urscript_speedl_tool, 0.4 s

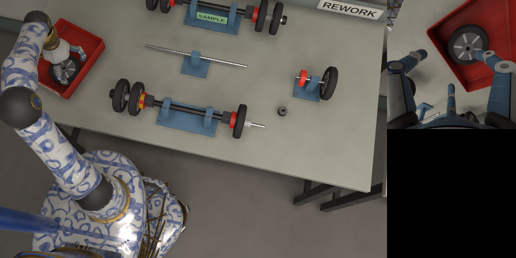R -441 1180 608, 1 100 -2, -3 2 100, 102, tips 0 -60 147, 50 29 146, -52 30 147. Base. Camera 1293, 0 95 30, 100 0 0

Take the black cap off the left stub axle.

speedl(in_tool([-0.044, -0.038, -0.014, 0.42, -0.33, -0.36]), a=5)
rq_move(124)
set_thumb([0.000, 0.021, 0.000])
set_index([-0.029, -0.018, 0.000])
set_middle([0.028, -0.018, 0.000])
set_base([0.000, 0.000, 0.000])
